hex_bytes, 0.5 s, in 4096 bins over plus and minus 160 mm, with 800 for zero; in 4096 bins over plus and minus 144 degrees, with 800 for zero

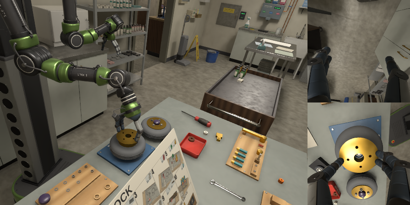R -41 539 651, -1 100 -1, -79 0 62, 75, tips 0 -45 145, 12 48 147, -12 47 147. L -276 455 1493, 7 99 12, -92 1 40, 126, tips 0 75 145, 12 -74 147, -12 -74 147. Base. Camera 648, 6 50 86, 99 -12 0

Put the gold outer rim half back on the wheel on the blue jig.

7FF8058828008008008568008008008008008008008008007FF809800800800800000800800800800800800800800800800800800
